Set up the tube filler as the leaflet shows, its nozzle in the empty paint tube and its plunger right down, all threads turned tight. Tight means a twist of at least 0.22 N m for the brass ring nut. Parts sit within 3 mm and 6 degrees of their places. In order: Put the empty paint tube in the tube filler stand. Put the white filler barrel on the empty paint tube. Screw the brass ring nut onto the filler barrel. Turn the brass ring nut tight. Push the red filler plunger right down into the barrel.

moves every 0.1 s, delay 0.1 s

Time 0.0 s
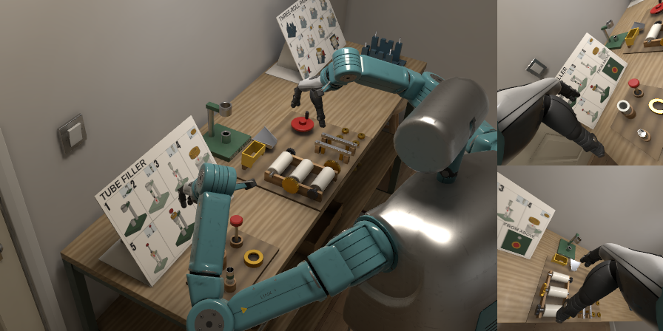C540 R547724577500600500444500583096t515488623i521606624m504606625e626705573 L476741494500600500556500417096t515512623i521394624m504394625e486737416

hold
B501499503
B502496511
B504492521
B506489531
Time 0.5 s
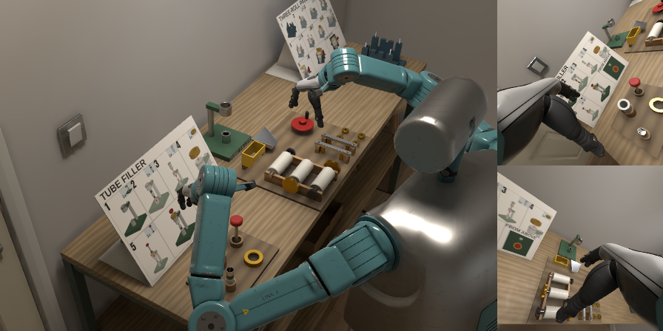C540 R544724577500600500442500581096t515488623i521606624m504606625e624705574 L476741492500600500558500419096t515512623i521394624m504394625e487737415

B507485541
B509482550
B511479558
B513477564
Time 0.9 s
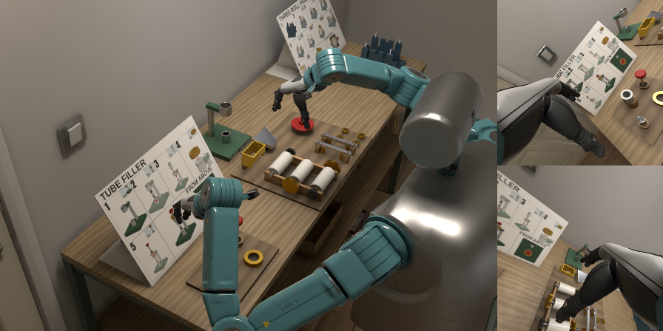C540 R533724573500600500431500573096t515488623i521606624m504606625e614705581 L476741480500600500569500427096t515512623i521394624m504394625e497737406

B514475570
B515474574
B515473577
B515473578
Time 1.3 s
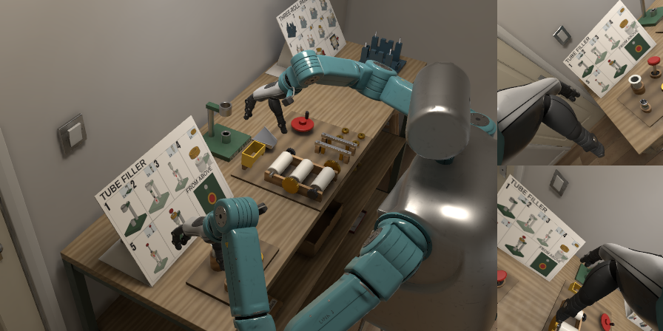C540 R514724565500600500417500556096t515488623i521606624m504606625e592705589 L479741461500600500583500444096t515512623i521394624m504394625e515737394

B516473577
B516473576
B514474573
B513476568
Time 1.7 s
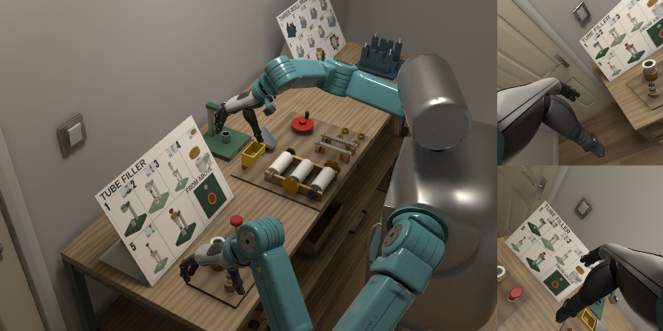C540 R497724551500600500406500535096t515488623i521606624m504606625e567705593 L487741442500600500594500465096t515512623i521394624m504394625e538737386

B512478562
B511480556
B509483548
B507486539
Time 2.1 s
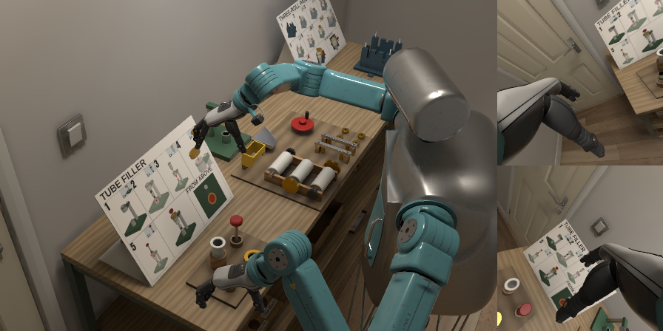C540 R486724538500600500401500517096t515488623i521606624m504606625e546705592 L497741429500600500599500483096t515512623i521394624m504394625e558737383

B505490529
B504494519
B502497509
hold
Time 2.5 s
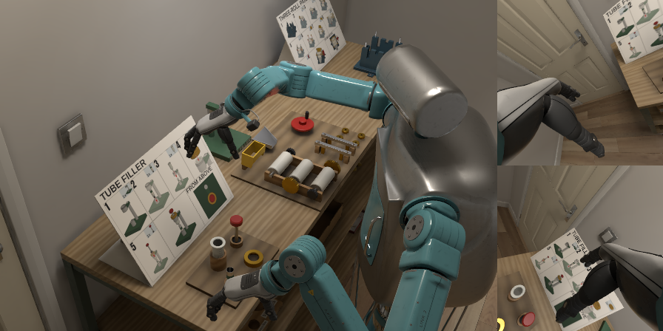C540 R482724531500600500400500509096t515488623i521606624m504606625e536705590 L501741424500600500600500491096t515512623i521394624m504394625e568737383

hold
hold
hold
hold
Ri499500500m500496500
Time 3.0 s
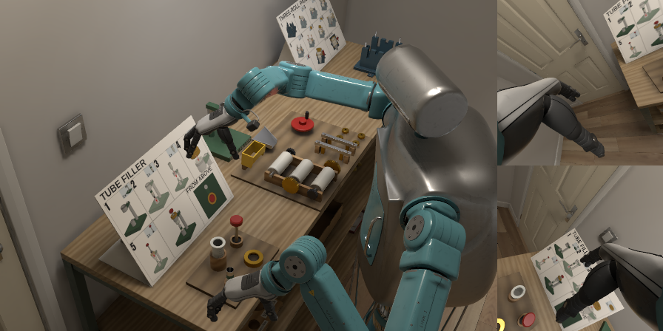C540 R482724531500600500400500509096t515488623i521606624m504606625e535705590 L501741424500600500600500491096t515512623i521394624m504394625e568737383

Ri497500500m500476497
Ri496500500m501450480
Ri495500500m502446456
Rm502467457
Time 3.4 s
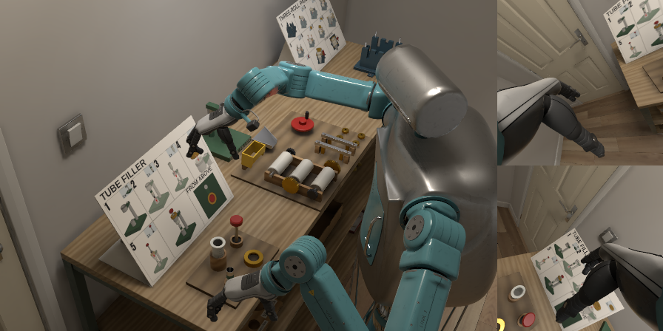C540 R482724531500600500400500509082t515488623i518605624m505566613e535705590 L501741424500600500600500491096t515512623i521394624m504394625e568737383

Rm501488475
Rm500497492
Rm500499495
hold
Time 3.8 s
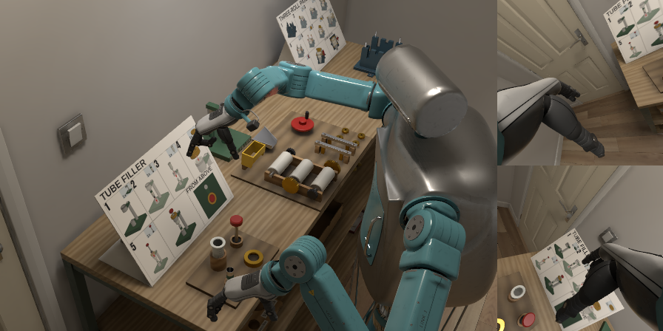C540 R482724531500600500400500509072t515488623i515605624m506544578e535705590 L501741424500600500600500491096t515512623i521394624m504394625e568737383

hold
hold
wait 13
R501512496496496500500t500503501i500491502
R502525491492493500500t500509502i500486502
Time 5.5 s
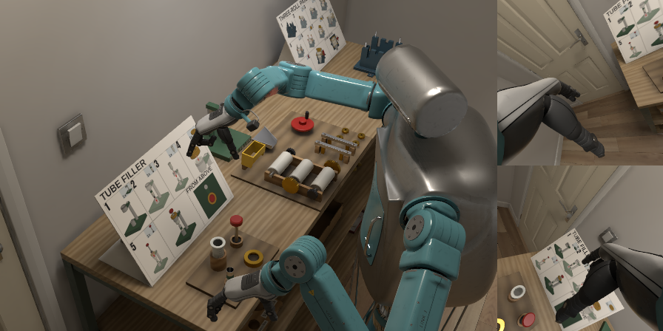C540 R482724531500600499400500508072t515488623i515605624m506544575e535705590 L501741424500600500600500491096t515512623i521394624m504394625e568737383

R502533489490491500500t500511501i500484501
R502533489489490500500t500512500i500488500
R502530489490491500500t500510500i500489500
R502528490491492499500t500511500i500490500
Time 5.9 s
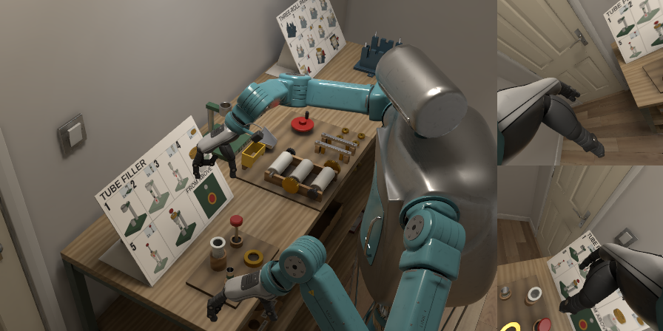C540 R483737526501599485400500495049t515501624i515586626m506544575e537716595 L501741424500600500600500491096t515512623i521394624m504394625e568737383

R502533488489490499500t500512500i500496500
R503539485488489498500t500510500i500496500
R504542483488489498500t500502500i500494500m500500499e511530505
R504540482489490498500t501513499i502481497m500500497
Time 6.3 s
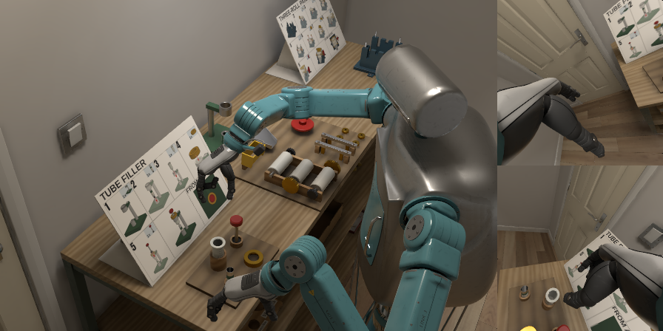C540 R484752520506595470402500480032t515514625i515578626m506544575e541729598 L501741424500600500600500491096t515512623i521394624m504394625e568737383

R504533483491492498500t500502500i500500499m500499500
R504526484494495498500t500501500m500500501
R505524485495496498500i499509501
R506526483495495499500
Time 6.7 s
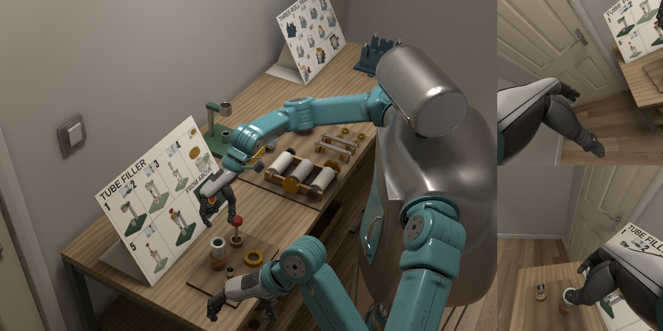C540 R486765512513591460405500470027t515517625i515575625m506543574e544738597 L501741424500600500600500491096t515512623i521394624m504394625e568737383

R506530481495495499500
R506533481495495498500
R506530484495495498500
R505523488496496498500
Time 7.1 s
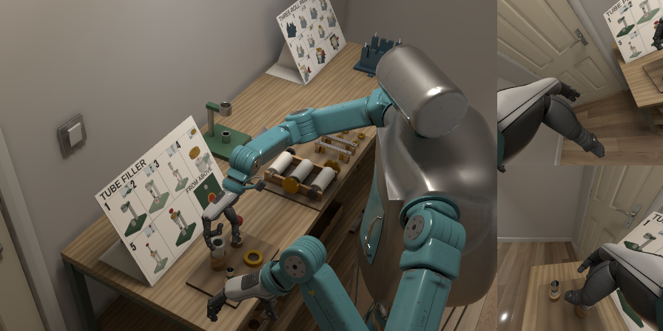C540 R489778504518587455407500463028t515517625i515577625m506544574e546746593 L501741424500600500600500491096t515512623i521394624m504394625e568737383

R503514493
R501506497499499500500
R500502499
hold
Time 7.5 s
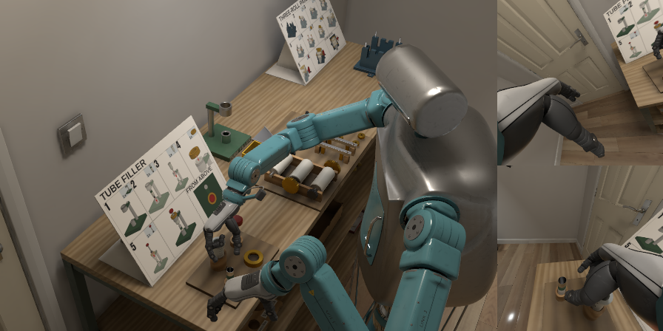C540 R490783501521586453409500460028t515517625i515577625m506544574e548750591 L501741424500600500600500491096t515512623i521394624m504394625e568737383

hold
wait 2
R503508496t500504500i500496500
R505515491t500509499i500493500m500500499
R505519488t500503500i500499500m500499500
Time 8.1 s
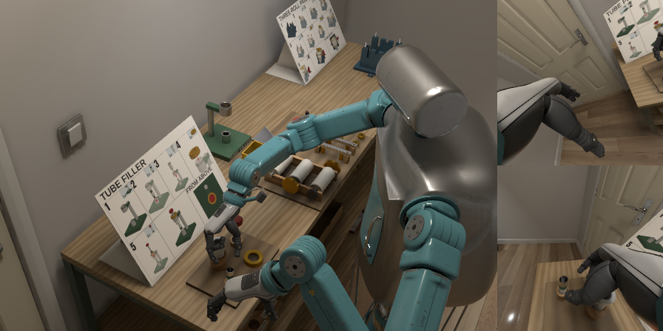C540 R491786500521586453409500460026t515519625i515575625m506544574e548750590 L501741424500600500600500491096t515512623i521394624m504394625e568737383

R505517487t500505499i500496499m500499500
R505514489t500498500i500501500m500500501
R504509492e500503496
R502505496i500501501e499500499
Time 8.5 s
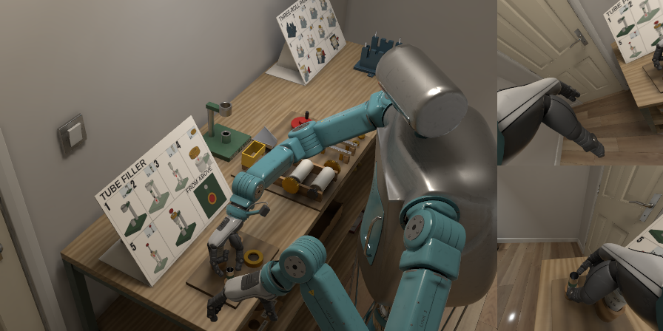C540 R493792495521586453409500460020t515523624i515572625m506543574e549754586 L501741424500600500600500491096t515512623i521394624m504394625e568737383

hold
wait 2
Rt500503500i500496500
Rt500505500i500494499
Ri500494499
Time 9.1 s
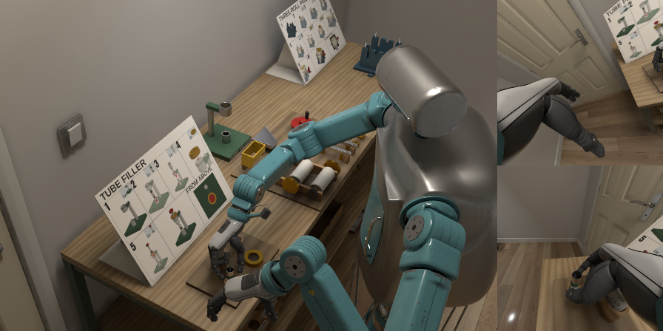C540 R493793494521586453408500460021t515521624i516572626m506543575e549754586 L501741424500600500600500491096t515512623i521394624m504394625e568737383

Rt500504500i500495500
Rt500503500
Rt500503500i500496500
Rt500504500i500495500
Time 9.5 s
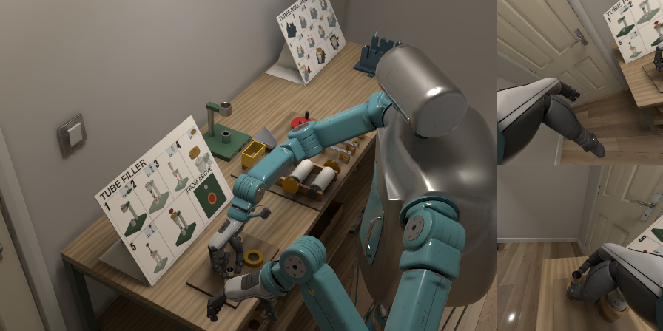C540 R493793494521586453408500460013t516527624i516566625m506543575e549754586 L501741424500600500600500491096t515512623i521394624m504394625e568737383

Ri500495500
Rt500504500i500495500
Rt499500500i500499500
Rt500504499i501495498m500500499
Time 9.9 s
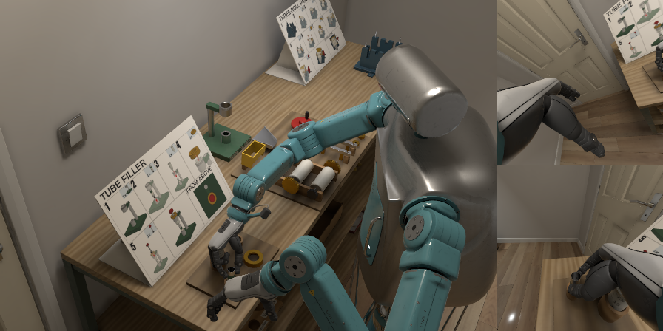C540 R493793494521586453408500460008t516530624i516561626m506543575e549754586 L501741424500600500600500491096t515512623i521394624m504394625e568737383

Rt500508498i501492497m500500497
R500499500t501510497i501490497
R500489500m500500497
R500477501500501500500t501510497m500500497
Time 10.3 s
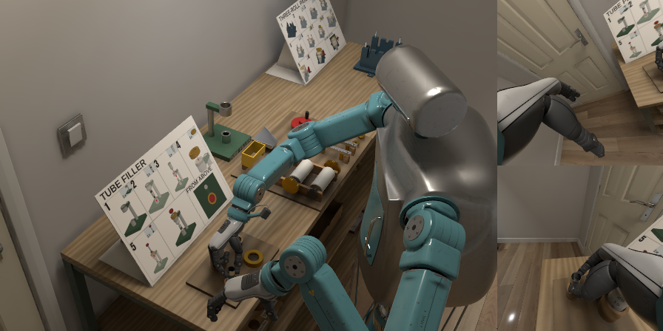C540 R493793494521586453408500460006t515530624i516560625m506544572e549754586 L501741424500600500600500491096t515512623i521394624m504394625e568737383

R500465505500502500500m500500497
R501457510499504499500m500500497
R502456522498510499500
R502459534497515499500t501509498m500500497
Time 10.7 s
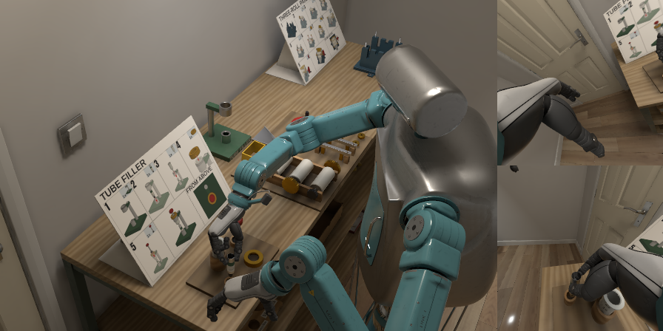C540 R493779497519585452407500463006t515531624i516560625m506544569e547750589 L501741424500600500600500491096t515512623i521394624m504394625e568737383

R503462541497518499500
R503463542496519499500m500500497
R503464542496519499500e511488531
R503464542496518499500i502490497m500500497
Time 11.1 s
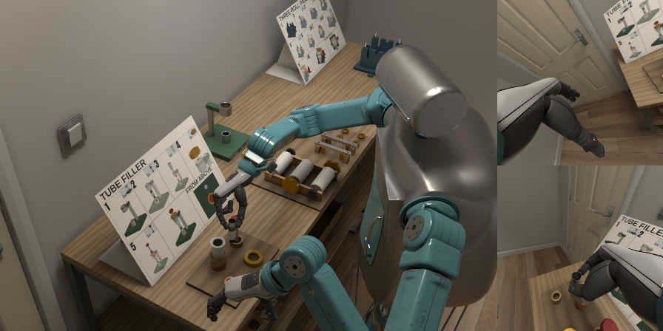C540 R494762512507583444401500487006t515531624i516560625m506544566e551747602 L501741424500600500600500491096t515512623i521394624m504394625e568737383

R503463542497519500500
R504463542497519500500
R504465541497519500500
R503468542497519500500
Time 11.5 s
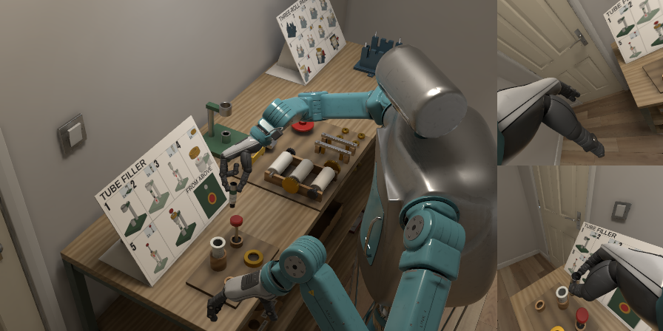C540 R495746530490580440401499515006t515531624i516560625m506544563e556741613 L501741424500600500600500491096t515512623i521394624m504394625e568737383

R503471542496519501500
R504474542496519501500
R504479541497519501500e515486519
R504483541497519501500
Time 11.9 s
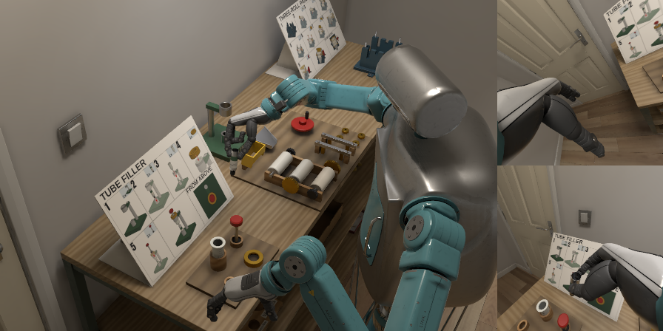C540 R496733548472576441409500542006t515531624i516560625m506544563e561736622 L501741424500600500600500491096t515512623i521394624m504394625e568737383

R504487541497519502500
R505492542498518502500
R505497542498519502500
R505501541498519502500
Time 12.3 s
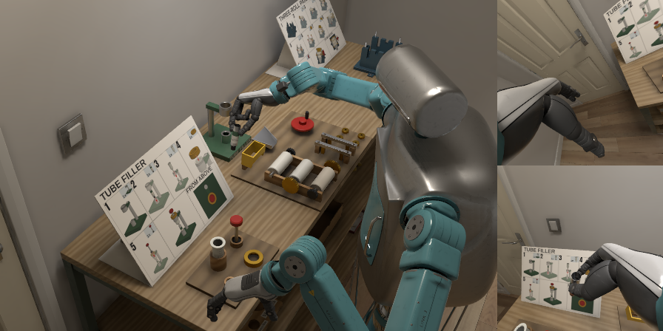C540 R498727566455572448425500566006t515531624i516560625m506544563e569731629 L501741424500600500600500491096t515512623i521394624m504394625e568737383

R504505541498519503500
R504510541498519503500t502509498m500501500e527495514
R505515542498519503500
R505519542499519503500
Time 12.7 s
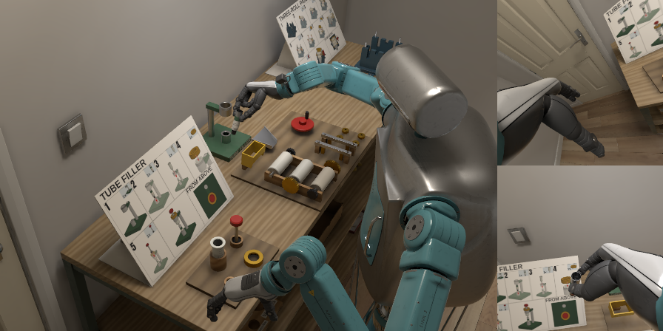C540 R499729584439568461446500584006t515531624i516560625m506544563e580730635 L501741424500600500600500491096t515512623i521394624m504394625e568737383

R505524541499519503500
R505528541499519503500
R506532542499519503500
R506535542499519503500
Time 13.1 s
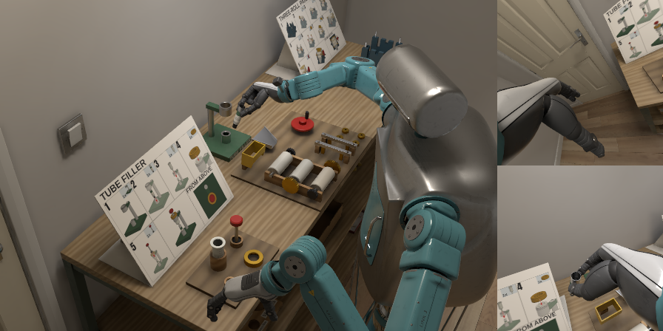C540 R501739603427565478471500596006t516531624i516560625m506545563e592728639 L501741424500600500600500491096t515512623i521394624m504394625e568737383

R505536541500520503500
R505536541500520504500e507504500
R505536541500519504500
R504536541501519503500
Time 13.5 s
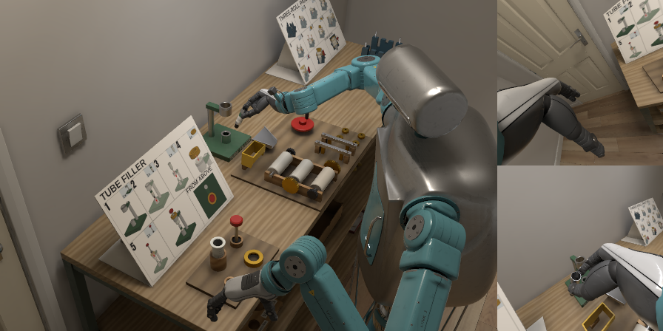C540 R503754622420560499499500600006t516531624i516560625m506545563e599728640 L501741424500600500600500491096t515512623i521394624m504394625e568737383

R503537539501519503500
R500536537501519503500
R492532531501517503500
R484527523501515503500e483542478
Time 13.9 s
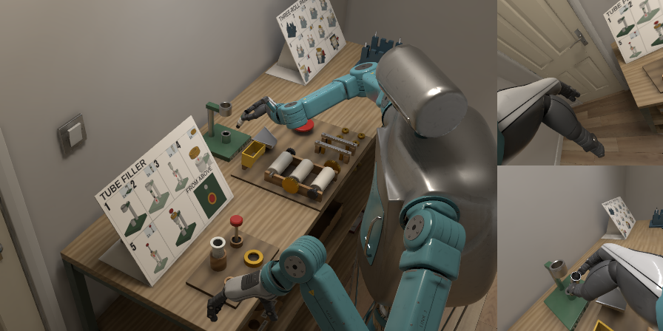C540 R505769640420556522527500596006t516531624i516560625m506545563e598735638 L501741424500600500600500491096t515512623i521394624m504394625e568737383

R482521515501512502500e483541475
R486516508501509501500e485532478
R490507504e490519485
R495503501500502501500e496511491
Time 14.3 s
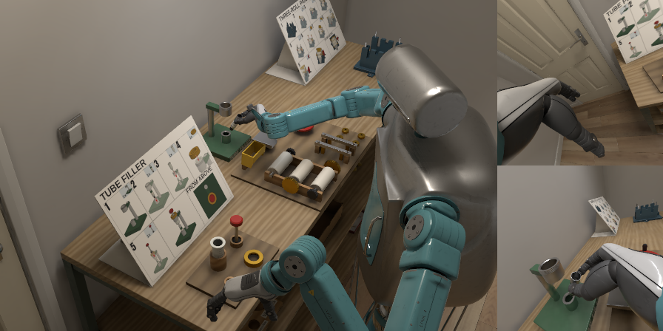C540 R498779648424553537543500590006t516531624i516560625m506545563e592750629 L501741424500600500600500491096t515512623i521394624m504394625e568737383

Re499505496
hold
hold
hold
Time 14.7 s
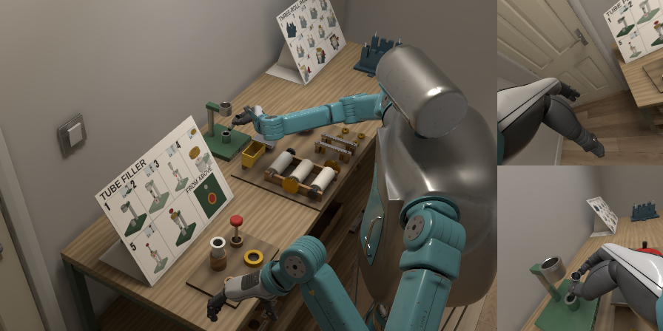C540 R497779648424553538545500589006t516531624i516560625m506545563e591754627 L501741424500600500600500491096t515512623i521394624m504394625e568737383

hold
R495504501e497507494
R491509502500500499500e495512489
R490511503499500496500e491509490
R490508505497501494500
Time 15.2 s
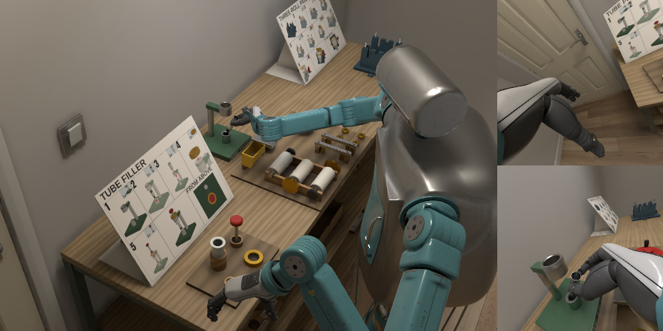C540 R495781648424553538545500589006t516531624i516560625m506545563e590756625 L501741424500600500600500491096t515512623i521394624m504394625e568737383

R490505505494501490500
R490504505493501486500
R490504505492501484500
R490504505492500484500t502510497i501491497
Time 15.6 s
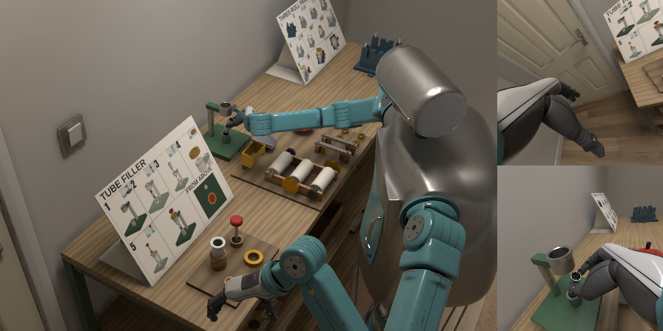C540 R492784651433566535546500589006t516531624i516560625m506545563e583756622 L501741424500600500600500491096t515512623i521394624m504394625e568737383

R492505505492500485500
R493508504493501487500
R495509503495501491500
R498509501497500495500
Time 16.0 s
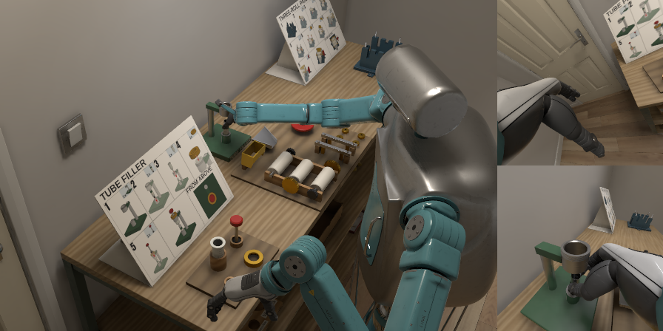C540 R489788652450582527547500588006t517532624i516560625m507545563e573753619 L501741424500600500600500491096t515512623i521394624m504394625e568737383

R500506501499500498500
hold
hold
hold
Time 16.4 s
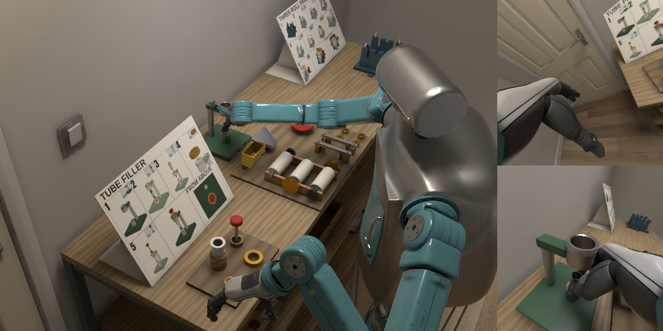C540 R488790653454585524547500588006t517532624i516560625m507545563e571753618 L501741424500600500600500491096t515512623i521394624m504394625e568737383

Rt501507498i501493498
Rt500497501i500506501m500497511
Rt499480503i499523503m499504536
Rt498464501i503536501m497537558
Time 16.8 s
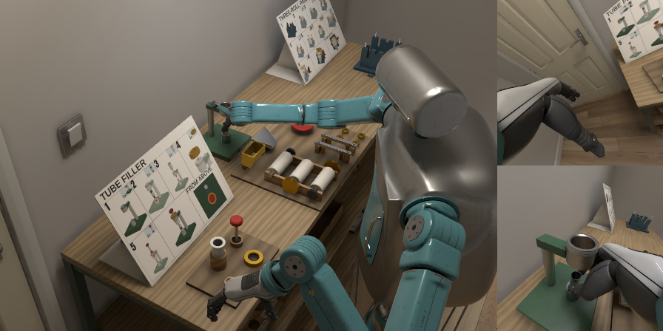C540 R488790653454585524547500588007t517531624i516562626m507543566e571753618 L501741424500600500600500491096t515512623i521394624m504394625e568737383

Rt499466499i504532499m493561548
Rt500478497i505521496m498549523
Rt500487497i503511497m503524503
Rm503513499
